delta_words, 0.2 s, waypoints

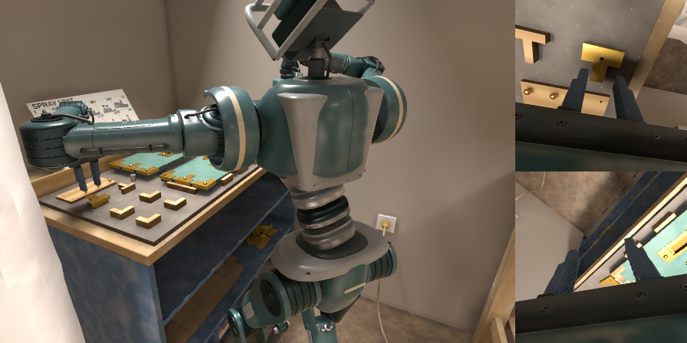R 109 233 1079, 1 100 0, -89 0 -45, 60. L -493 378 812, 0 100 -1, -46 -1 -89, 34. Base. Camera 461, 0 39 92, 100 1 0

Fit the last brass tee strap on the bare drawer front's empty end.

R right 0 L left 4 down 12 away 4 B500500500
